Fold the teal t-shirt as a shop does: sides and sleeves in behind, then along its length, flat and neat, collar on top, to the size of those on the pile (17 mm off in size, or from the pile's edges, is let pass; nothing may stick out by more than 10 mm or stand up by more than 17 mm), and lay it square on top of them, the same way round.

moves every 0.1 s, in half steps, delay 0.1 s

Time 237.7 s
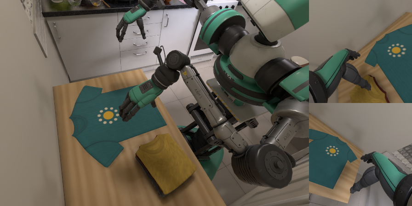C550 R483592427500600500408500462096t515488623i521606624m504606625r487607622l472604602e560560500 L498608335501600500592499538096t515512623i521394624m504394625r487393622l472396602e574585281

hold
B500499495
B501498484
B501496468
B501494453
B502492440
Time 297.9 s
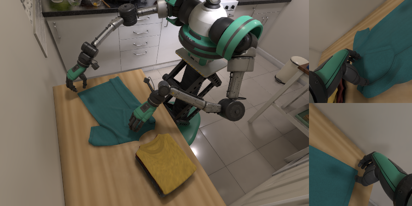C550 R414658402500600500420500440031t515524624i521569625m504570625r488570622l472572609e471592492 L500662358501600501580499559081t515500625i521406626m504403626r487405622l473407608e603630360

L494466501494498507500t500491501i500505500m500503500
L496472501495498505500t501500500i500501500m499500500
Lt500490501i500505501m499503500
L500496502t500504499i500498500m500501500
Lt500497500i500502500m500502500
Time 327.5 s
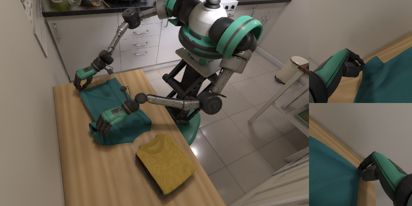C550 R416662404469592477426462445000t512547621i517559626m504556626r488550622l473551610e475603507 L459656340457585468568553551000t515448620i524443626m504452622r488451622l473449609e582633371

R503498503494500507500 L518500512495500505500
R503496503494500507500 L518502512495500505500
R503498505496500507500 L517500514497500505500e522508501
R503498505496500507500 L520502513497500503500
R503496503494500507500 L518502512497500503500
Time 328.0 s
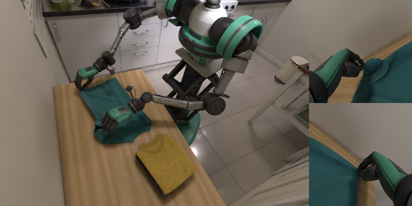C550 R416662405463589473429454447000t512547621i517559626m504556626r488550622l473551610e476605510 L463656344453581465565558549000t515448620i524443626m504452622r488451622l473449609e588636372

R505496503495500505500 L517502514497500503500
R505496505497500505500 L518500512
R503498505497500505500 L518500512
R503498503495500505500 L518500512500500502500
R505496503495500505500 L516500512
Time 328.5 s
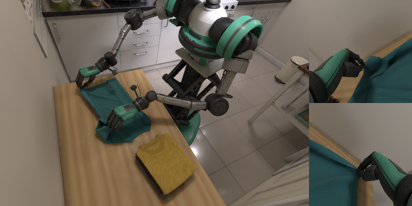C550 R417661406459586470431449449000t512547621i517559626m504556626r488550622l473551610e478607512 L468656347451579464564561548000t515448620i524443626m504452622r488451622l473449609e593638373

R505496503497500505500 L516500512
R505496505497500505500 L516502512
R505498505497500505500 L516500512
R505498505497500505500 L516500510
R505498505497500505500 L514500509
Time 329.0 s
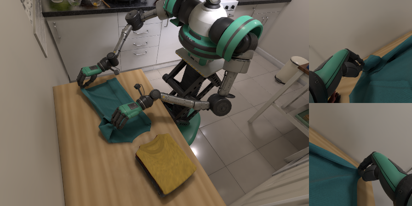C550 R418660406455583467434444450000t512547621i517559626m504556626r488550622l473551610e479609514 L472656350451579464563561548000t515448620i524443626m504452622r488451622l473449609e597639375

R505496505497500505500 L514502511
R507498506495500503500 L516500512
R507496506495500503500 L516500512
R505496505497500503500 L514500509
R503498503
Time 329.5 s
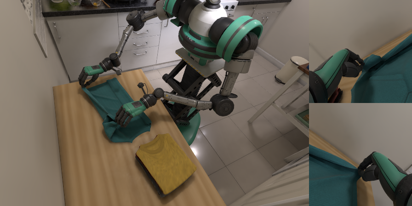C550 R420659408452580464436439452000t512547621i517559626m504556626r488550622l473551610e480610516 L476657353451579464563561548000t515448620i524443626m504452622r488451622l473449609e601640376

hold
R500500500 L500500500
hold
hold
L498496508e497498495
L495492513
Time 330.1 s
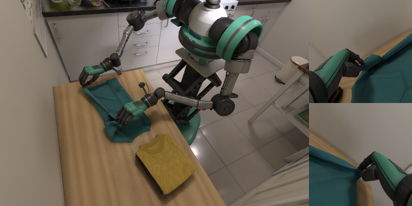C550 R420659408451579463437439453000t512547621i517559626m504556626r488550622l473551610e481610517 L477657353451579464563561548000t515448620i524443626m504452622r488451622l473449609e602640376

L495490515498500500500
L495490513
R502498500 L497490514
L497492514
R502500500 L497494512500502500500
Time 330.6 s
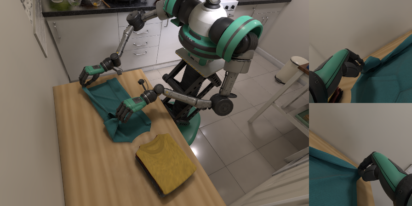C550 R420659408451579463437439453000t512547621i517559626m504556626r488550622l473551610e481610517 L476654357451579463563562547000t515448620i524443626m504452622r488451622l473449609e601640376

R502500500 L500494510
R502500500500502502500 L502494511500504500500
Re496494499 L504494511500504500500
R502498500500500500500 L504494511500504500500
L506494512500506500500
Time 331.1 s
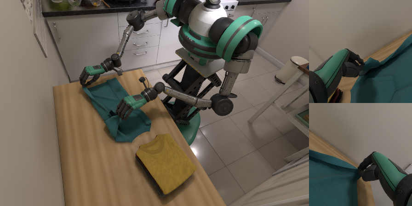C550 R421659408450578464437438453000t512547621i517559626m504556626r488550622l473551610e480610517 L476653360450579464564562545000t515448620i524443626m504452622r488451622l473449609e601641376

L508494510500508500500
L508494510500508500500
L510496510500508500500
R502498498 L510496510500508500500
hold
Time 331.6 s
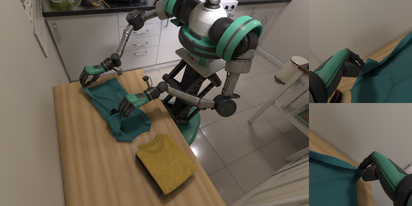C550 R421659408450579464437438453000t512547621i517559626m504556626r488550622l473551610e480610517 L478652363448579468568562541000t515448620i524444626m504452622r488451622l473449609e604640375

hold
hold
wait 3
R500500500500500498500 L492492490503498497500
R498500500503500497500 L484486482506498493500
R496498499503500495500 L479482477506498491500
